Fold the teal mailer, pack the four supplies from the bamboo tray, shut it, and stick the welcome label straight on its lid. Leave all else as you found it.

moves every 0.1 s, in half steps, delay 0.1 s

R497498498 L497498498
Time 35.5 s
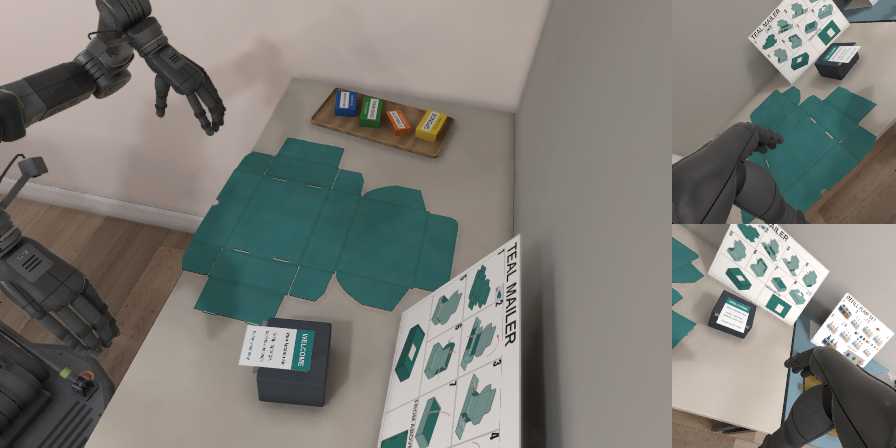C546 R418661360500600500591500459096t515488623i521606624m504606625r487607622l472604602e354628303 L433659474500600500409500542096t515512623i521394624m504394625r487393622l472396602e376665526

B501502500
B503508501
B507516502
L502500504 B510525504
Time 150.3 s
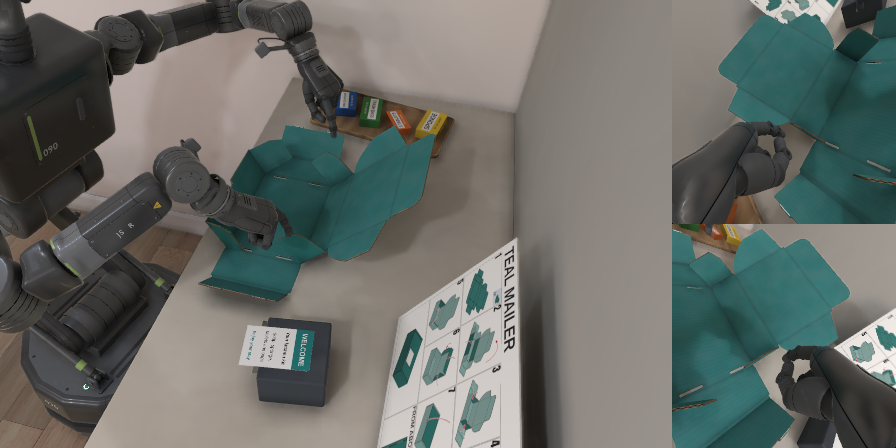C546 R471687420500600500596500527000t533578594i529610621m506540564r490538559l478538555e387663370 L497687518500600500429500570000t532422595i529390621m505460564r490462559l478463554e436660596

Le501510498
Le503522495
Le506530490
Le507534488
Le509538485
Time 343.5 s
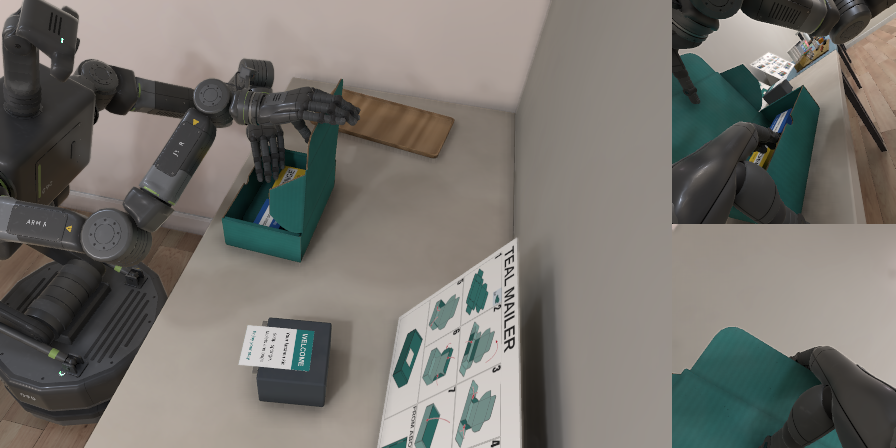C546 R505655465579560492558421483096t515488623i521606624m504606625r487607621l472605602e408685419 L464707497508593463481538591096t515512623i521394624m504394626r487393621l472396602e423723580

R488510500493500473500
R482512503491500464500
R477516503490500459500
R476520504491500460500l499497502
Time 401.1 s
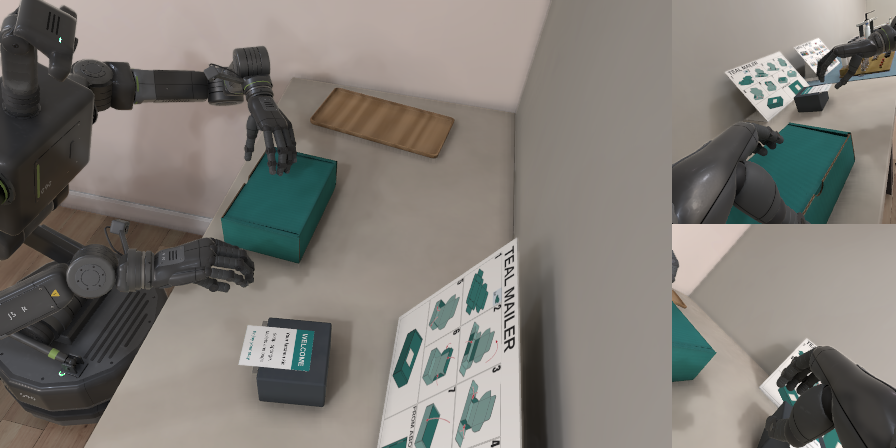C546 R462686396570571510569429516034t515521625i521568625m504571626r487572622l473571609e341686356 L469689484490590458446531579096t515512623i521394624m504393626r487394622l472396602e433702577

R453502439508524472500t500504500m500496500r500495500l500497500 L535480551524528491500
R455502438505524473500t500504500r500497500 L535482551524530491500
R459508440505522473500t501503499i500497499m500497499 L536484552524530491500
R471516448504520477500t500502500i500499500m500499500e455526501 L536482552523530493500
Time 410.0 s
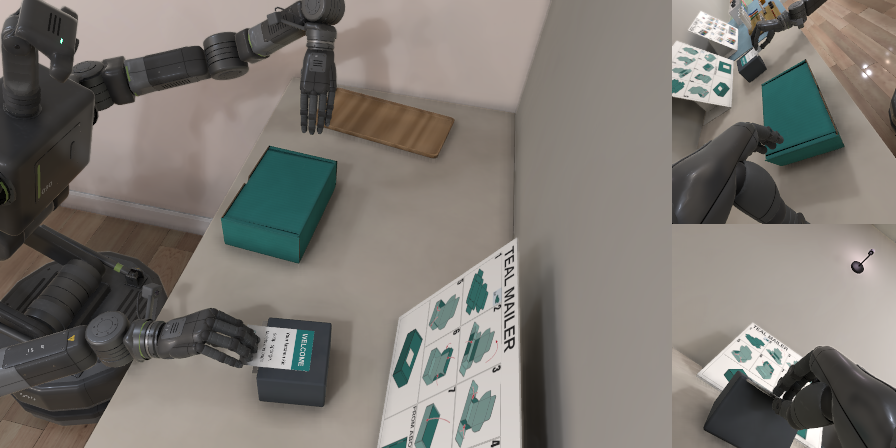C546 R472699375588546492546411496000t515541624i521555626m504555626r487553622l472550609e343708359 L492679516497599511504489599096t515512623i521394624m504393626r487394622l472396602e439671558

R499498502
R499488502
R497472501
R495452501
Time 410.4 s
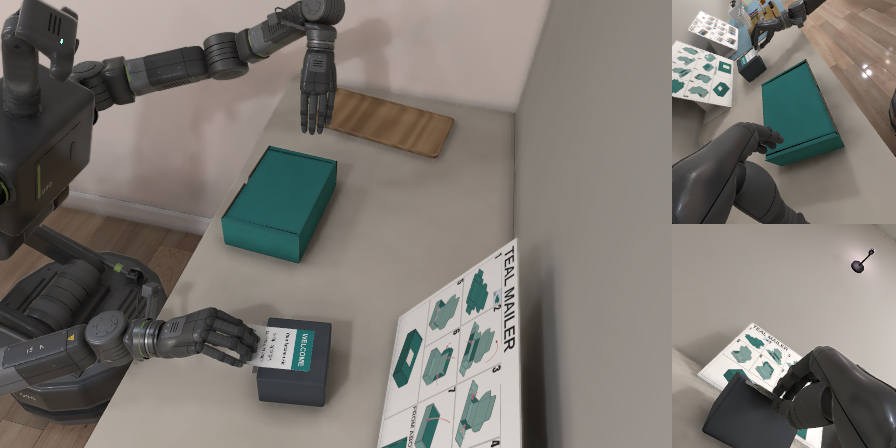C546 R472697375588547493547412496000t515541624i521553626m504554625r487553622l472550609e343707359 L492679516497599512504489599096t515512623i521394624m504393626r487394622l472396602e439671558

R492430502
R486414503m501496498r500501500e502440489
R485412502
R487428502
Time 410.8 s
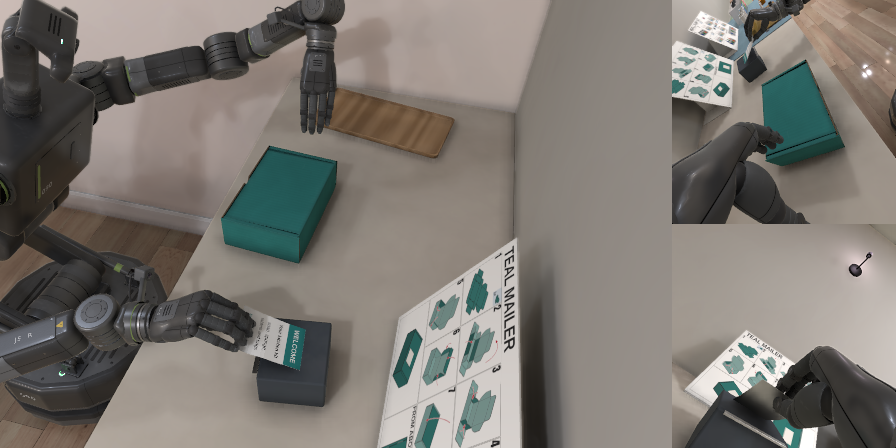C546 R470683375588547492547412496000t515542624i521553626m504553625r488551621l472550609e342697357 L491679516497599511504489599096t515512623i521394624m504393626r487394622l472396602e439671559

R492452502
R496476502
hold
hold
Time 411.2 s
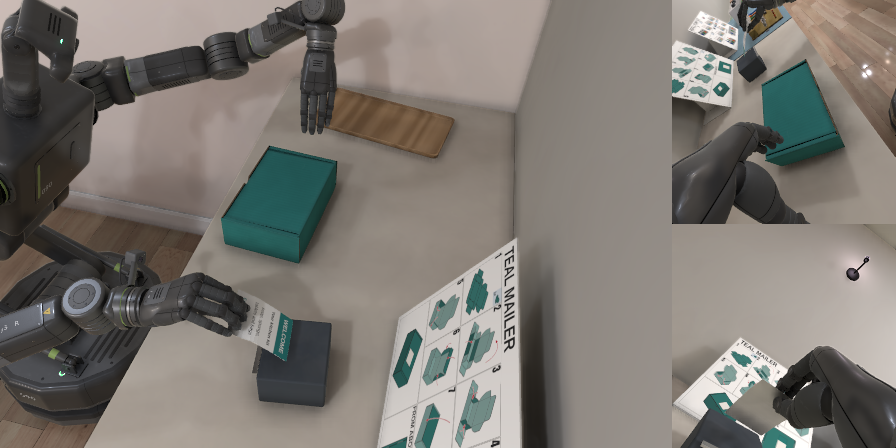C546 R470677375588547493547412496000t515542624i521553626m505553625r488552621l472550609e342693356 L492679516497599512504489599096t515512623i521394624m504393626r487394622l472396602e439671558

hold
hold
hold
hold
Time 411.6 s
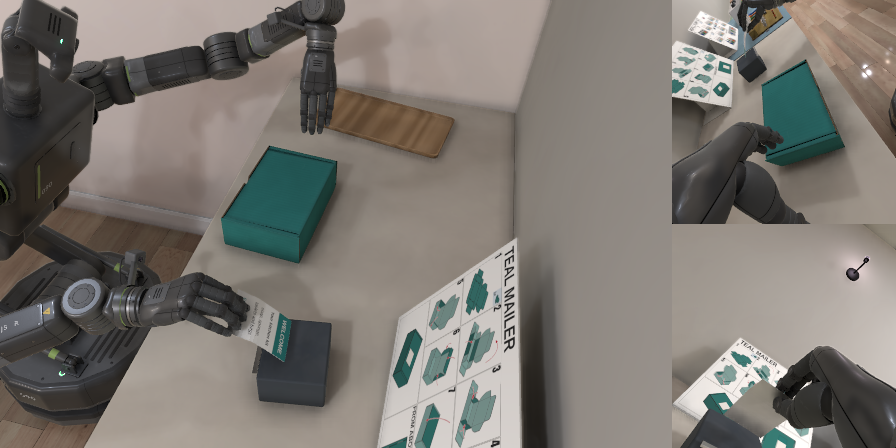C546 R469677375588547493547412496000t515542624i521553626m505553625r488552621l472550609e342693356 L492679516497599512504489599096t515512623i521394624m504393626r487394622l472396602e439671558

hold
hold
Rm500495497
hold
hold
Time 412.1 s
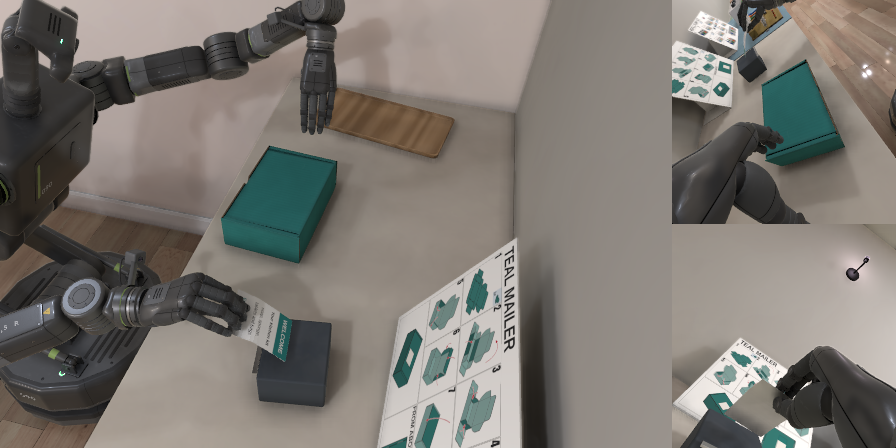C546 R469677375588547493547412496000t515542624i521553626m504553625r488552621l472550609e342693356 L492679516497599512504489599096t515512623i521394624m504393626r487394622l472396602e439671558

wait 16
Rt500508497
hold
hold
hold
hold
R498496515 L499502490
R500496531500502500500 L503506476
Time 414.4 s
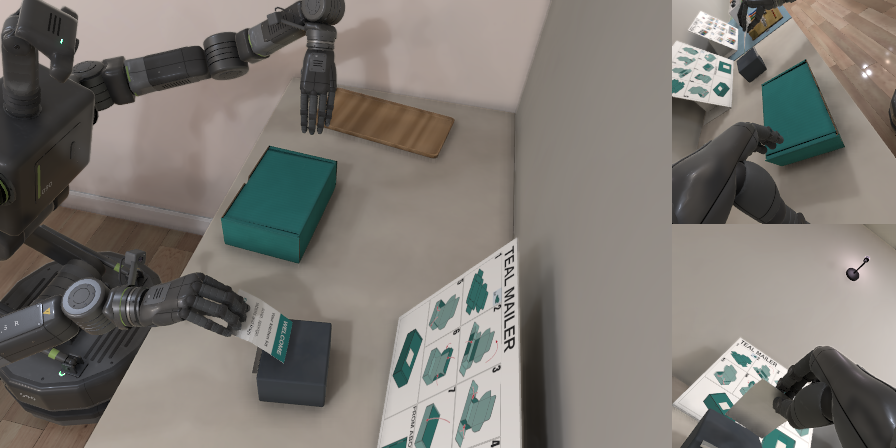C546 R469677375588547493547412495000t515542624i521553626m504553625r488552621l472550609e342693356 L492679515497599511504489599096t515512623i521394624m504393626r487394622l472396602e439671558

R501494557500504500500 L506512462500502500500
R502494578500506500500 L508514456
R504492603498506499500e556506515 L507512457
R505490617498506499500e573506523 L504510465
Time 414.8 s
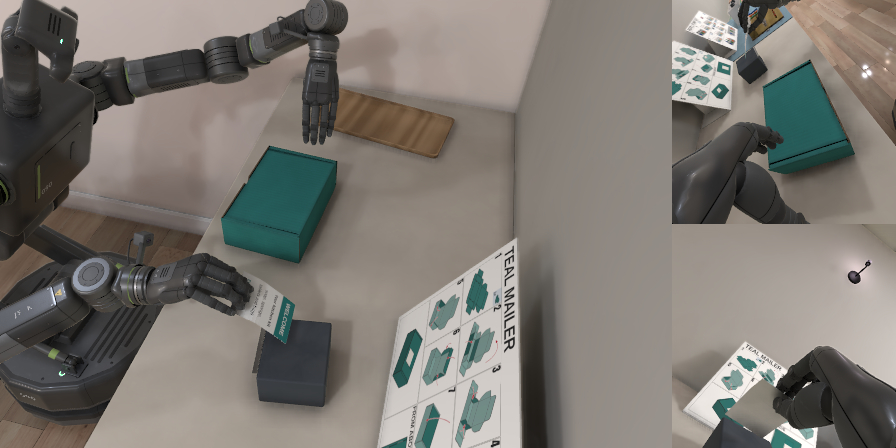C546 R470676389588547490547412494000t515542624i521553626m504553625r488552621l472550609e349695358 L493682507497599512505488599096t515512623i521394624m504393626r487394622l472396602e440671552

R504488626500508500500e586506531 L502504480
R503490628500508500500e597508540 L500502493
R506490627500508500500e603506550
R505490624500508500500e604506560
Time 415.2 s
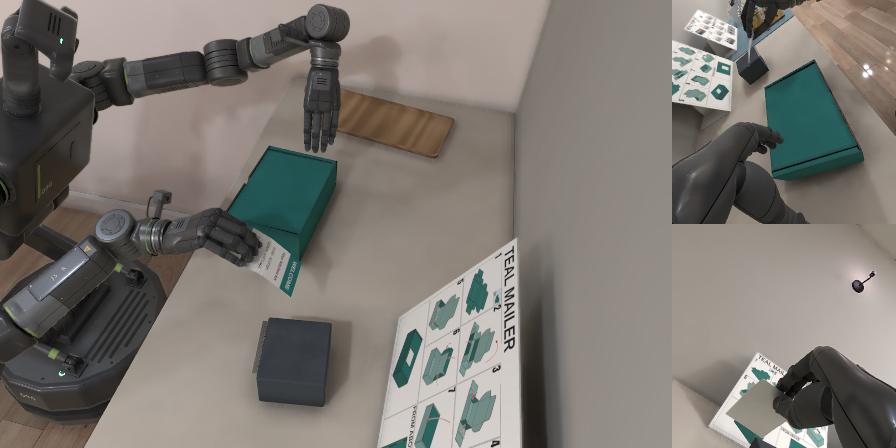C546 R472675413587547485546412492000t515542624i521553626m504553625r488552621l472550609e367696365 L494683504497599512505488599096t515512623i521394624m504393626r487394622l472396602e440671550

R505488624500508500500e604502572
R504492626500508500500e603500581
R504492626500508500500e602496591
R505492624500508500500e595492599
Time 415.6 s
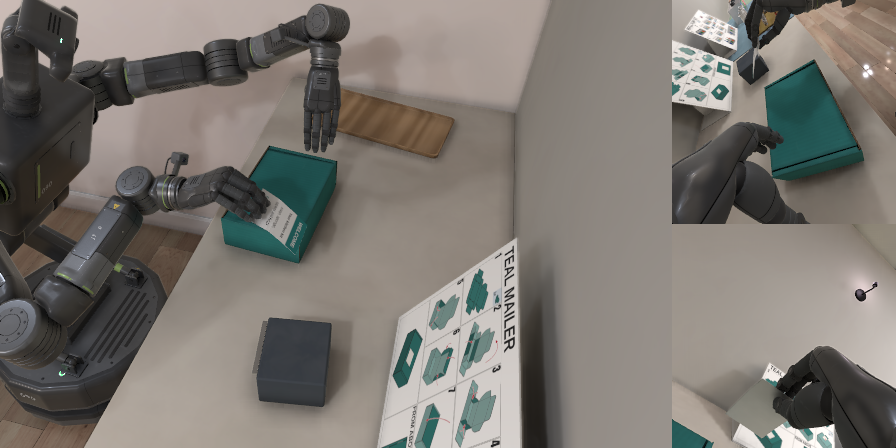C546 R473674437586547481546412489000t515542624i521553626m504553625r488552621l472550609e386696380 L494683505497599512505489599096t515512623i521394624m504393626r487394622l472396602e440671550

R505490624500508500500e585490607
R504490621498508499500e575486612
R501494615498508499500e562488610
R501500603500508500500e549492601
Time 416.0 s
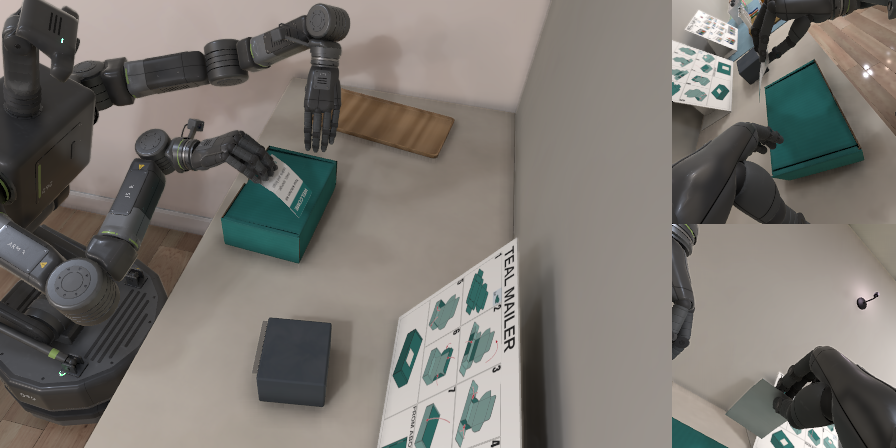C546 R474672460585546476545411487000t515542624i521553626m504553625r488552621l472550609e402693401 L494683505497599511505489599096t515512623i521394624m504393626r487394622l472396602e440671550

R502508583t500507498i499493497m500494497e534498583
R501512557
R499514529500502500500
R500512512
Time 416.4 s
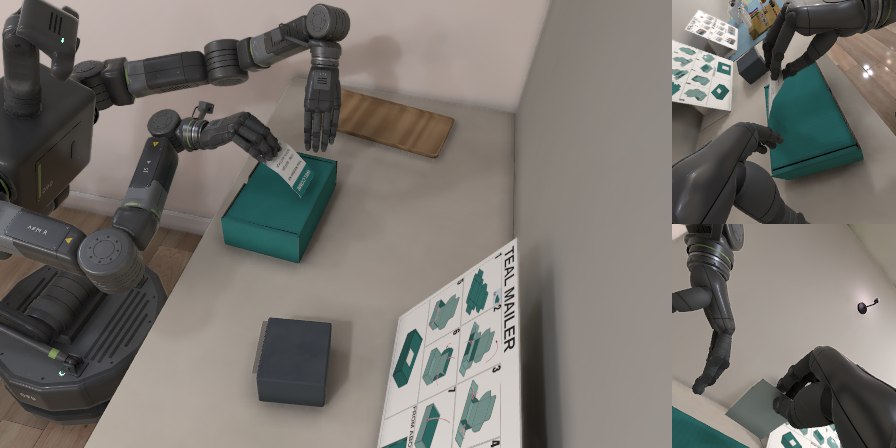C546 R475675473584547474545412486000t515542624i521553625m504552624r488552621l472550609e407693413 L494683505497599511505489599096t515512623i521394624m504393626r487394622l472396602e440671550

hold
R498502499
hold
hold
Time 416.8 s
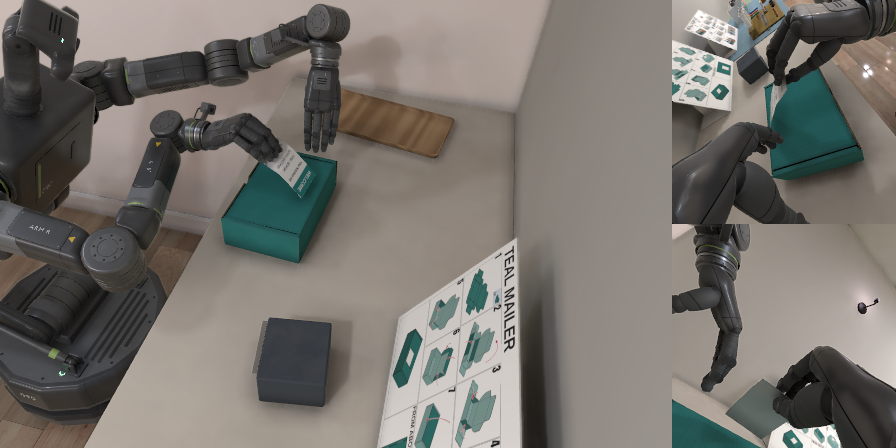C546 R475676473584547473545412486000t515541624i521553625m504552624r488552621l472550609e407694414 L494683505497599511505489599096t515512623i521394624m504393626r487394622l472396602e440671550

hold
hold
R498498496 L495496497
hold
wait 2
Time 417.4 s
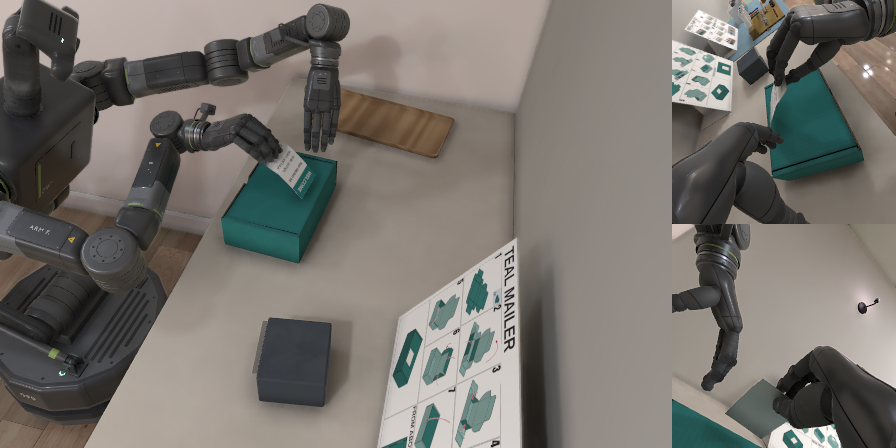C546 R475676473584547473545412486000t515541624i521553625m504552624r488552621l472550609e407694414 L494683504497599511505489599096t515512623i521394624m504393626r487394622l472396602e440671550

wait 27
Rt499508497i500495498m501495498
hold
hold
hold
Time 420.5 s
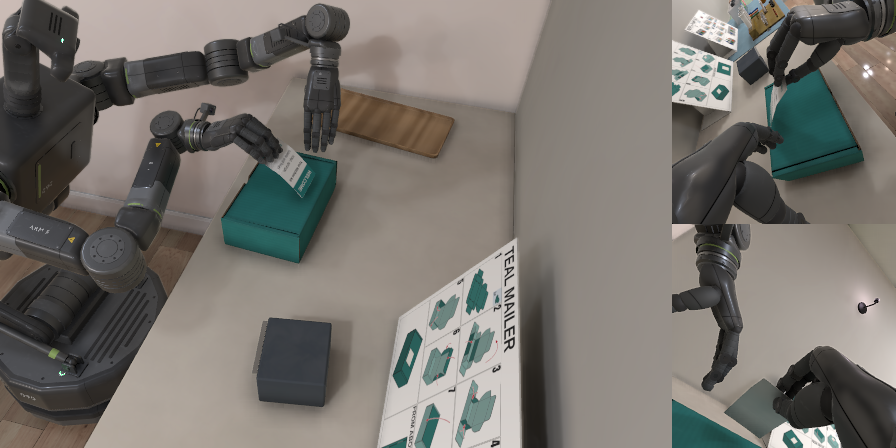C546 R475676473584547473545412486000t515542624i521553625m505552625r488552621l472550609e407694414 L494683504497599511505489599096t515512623i521394624m504393626r487394622l472396602e440671550

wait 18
Rt500508497
hold
hold
hold
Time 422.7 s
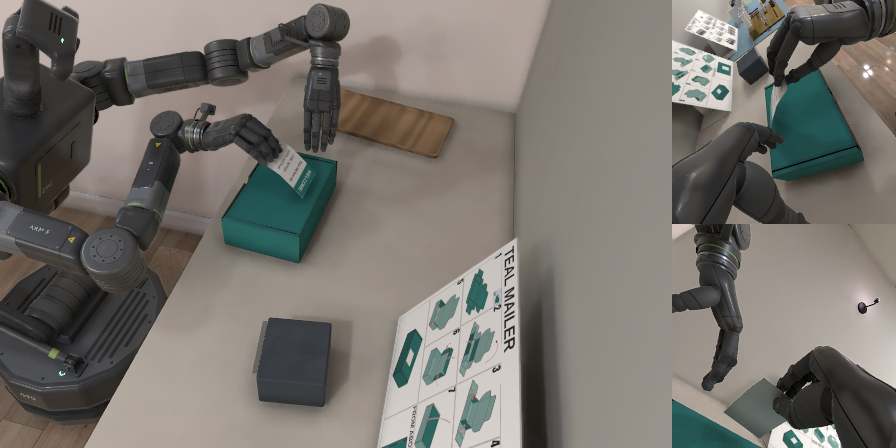C546 R475676473584547473545412486000t515542624i521553625m505552625r488552621l472550609e407694414 L494683504497599511505489599096t515512623i521394624m504393626r487394622l472396602e440671550

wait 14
R496502500497498501500
R496508500492498502500
R496520500488496504500 L495498497
R495528501486496503500 L495502492
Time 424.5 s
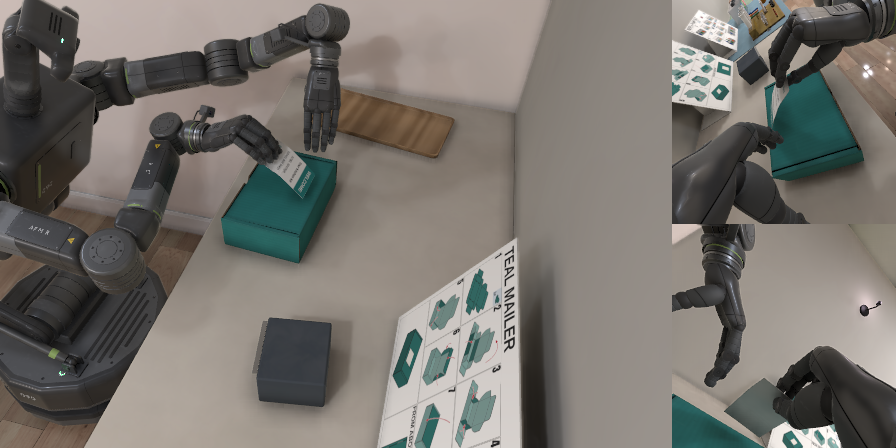C546 R475678473584547472546412490000t515542624i521553625m505552625r488552621l472550609e406694413 L494683504497599511505489599096t515512623i521394624m504393626r487394622l472396602e440671550

R491534504489496503500 L492510481
R486536503e496514495 L491520469
R481536505e497516498 L488526458
R478536506e498518499 L487526455
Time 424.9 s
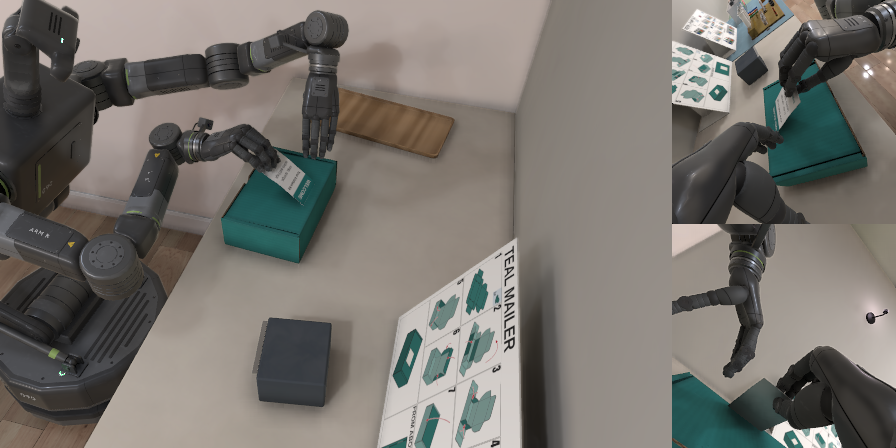C546 R473685474584546471547412495000t515542624i521553625m505552625r488552621l472550609e406697412 L493686499497599511505489599096t515512623i521394624m504393626r487394622l472396602e440674549

R478536506 L488520465
R482530503 L493510480
R486524503 L495502492
R490516501
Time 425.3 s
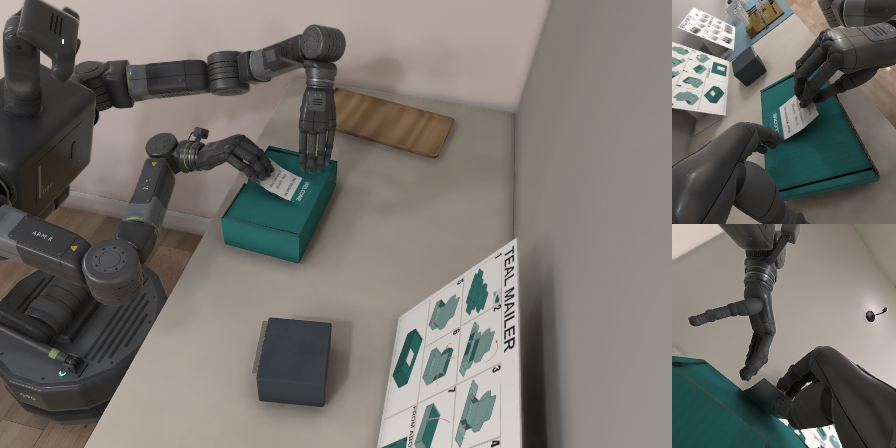C546 R470692475584546471547412495000t515542624i521553625m505552625r488552621l472550609e405700412 L492689495497599512505489599096t515512623i521394624m504393626r487394622l472396602e441676548

hold
hold
R498498499
hold
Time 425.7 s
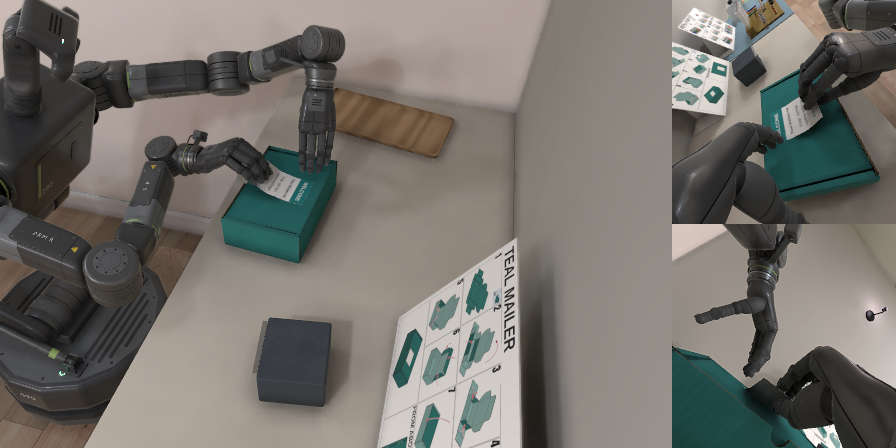C546 R469693475584546471547412495000t515542624i521553625m505552625r488552621l472550609e405701412 L492690495497599511505489599096t515512623i521394624m504393626r487394622l472396602e441677548

hold
hold
hold
hold
hold
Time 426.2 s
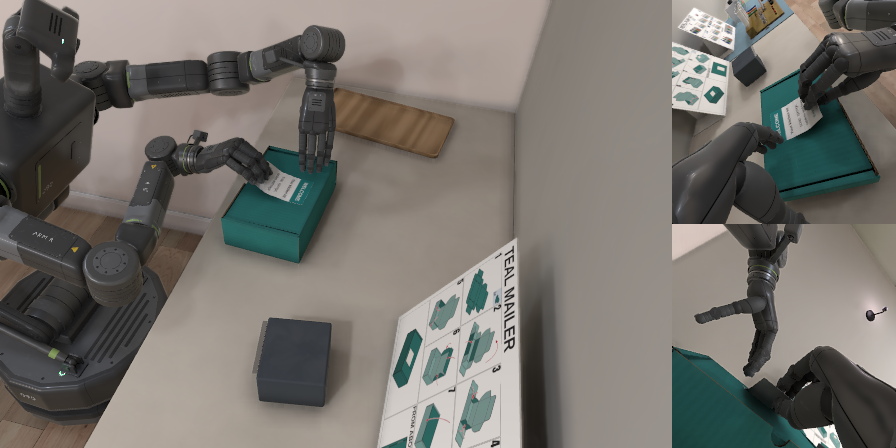C546 R469693475584547471547412495000t515542624i521553625m505552625r488552621l472550609e405701412 L492690495497599511505489599096t515512623i521394624m504393626r487394622l472396602e441677548

hold
hold
hold
L497498498
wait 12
Rt501508497
hold
hold
hold
hold
hold
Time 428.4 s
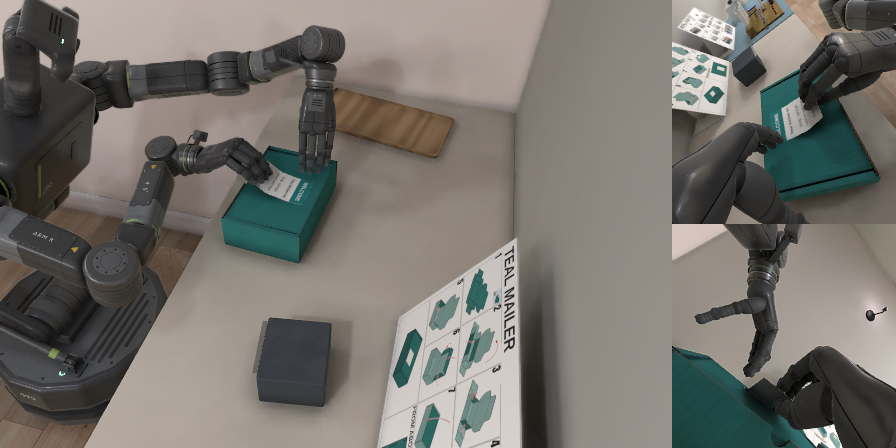C546 R469693475584547471547412495000t515541624i521553625m505552625r488552621l472550609e405701412 L492690495497599511505489599096t515512623i521394624m504393626r487394622l472396602e441677548

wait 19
L495498490
L491498480
L487498464e500494481
L484500453
L483502450
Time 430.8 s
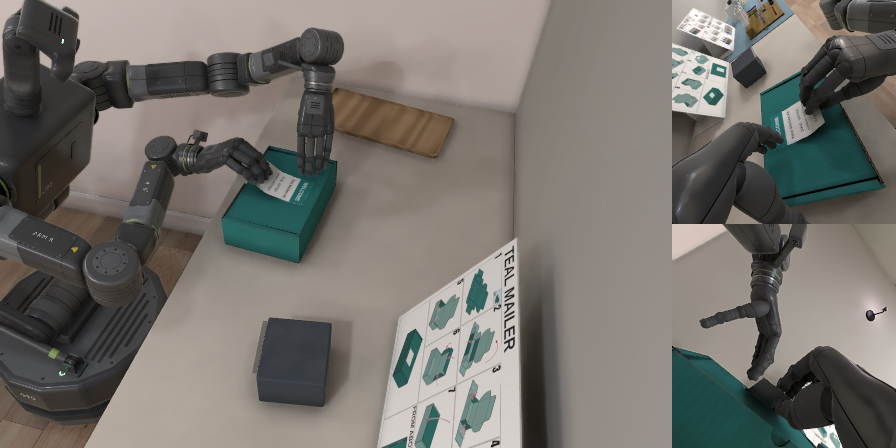C546 R469693475584547471547412495000t515541624i521553625m505552625r488552621l472550609e405701412 L490690490497599511505489599096t515512623i521394624m504393626r487394622l472396602e441676545

L485508456
L490512473
L493516484
L494520494
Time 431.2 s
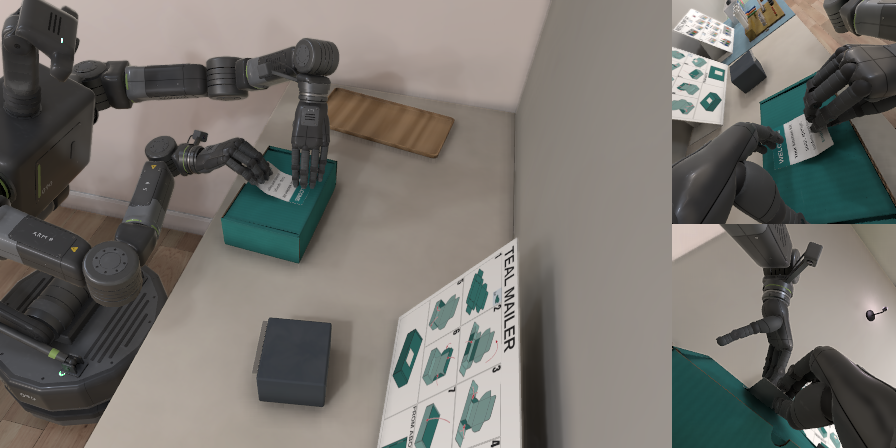C546 R469693475584547471547412495000t515542624i521553625m505552625r488552621l472550609e405701412 L488692483497599512505489599096t515512623i521394624m504393626r487394622l472396602e441678543

L497522498
L497518501
L498518499
L498518499
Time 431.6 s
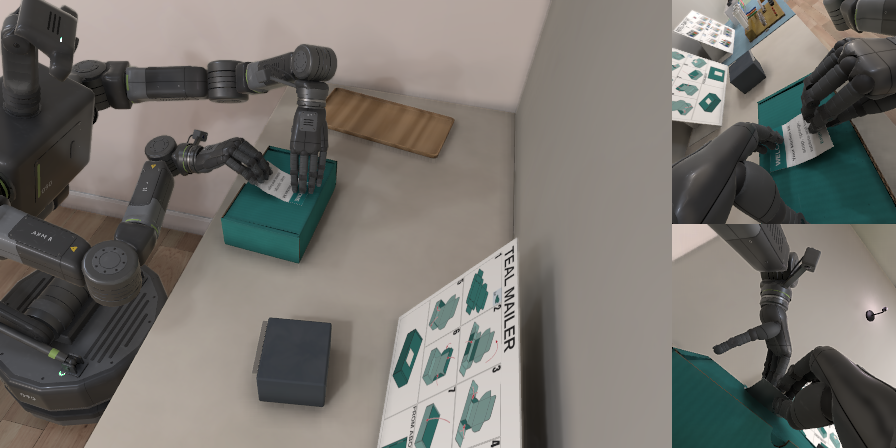C546 R469693475584546471547412495000t515541624i521553625m505552625r488552621l472550609e405701412 L488694483498600509505491599096t515512623i521394624m504394625r487394622l472396602e441680544

hold
hold
Lm500498501
Rt500507498i499496499m500496498
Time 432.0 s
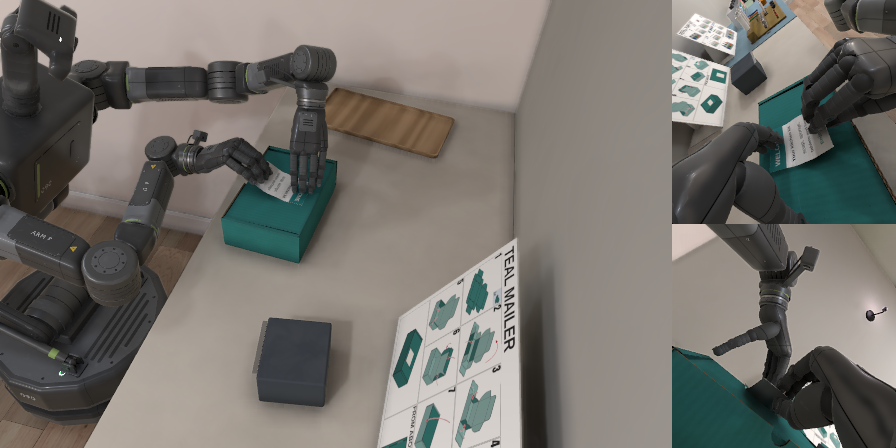C546 R469693475584546471547412495000t515542624i521553625m505552625r488552621l472550609e405701412 L488694482498600508505492600096t515512623i521394624m504395625r487394622l472396602e441681544

Rt500503499i500498499m500498499 Lm500497501
Rt500499500i500501500m500501500
Rt500499500r500501500l500501500
Rt500498500i500502500m500502500r500503500l500503500
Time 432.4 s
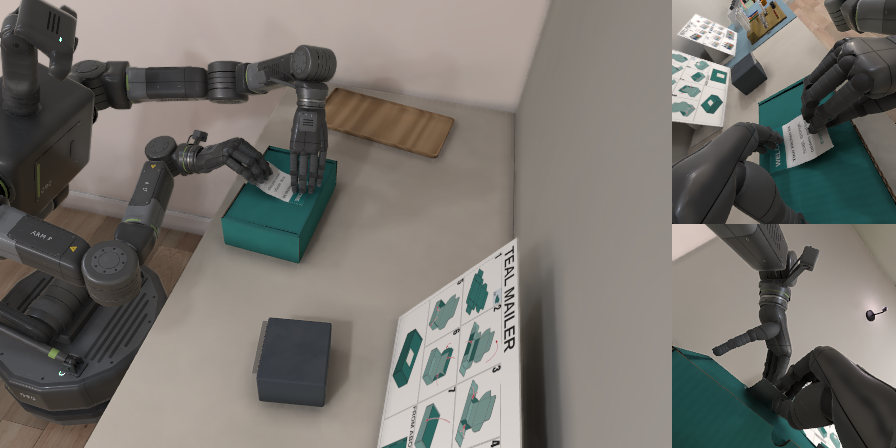C546 R469693475584547471547412495000t515541624i521554625m505553625r488552621l472550609e405701412 L488694482498600508505492600096t515512623i521394624m504395625r487394622l472396602e441681544

Rt500497500i500503500m500503500r500504500l500504500 Lm500496502
Rt500495500i500505500m500505500r500506500l500505500
Rt500487500i500510500m500511500r500510500l500512500
Rt500482500i500512500m500513500r500513501l500514500 Lm500495501
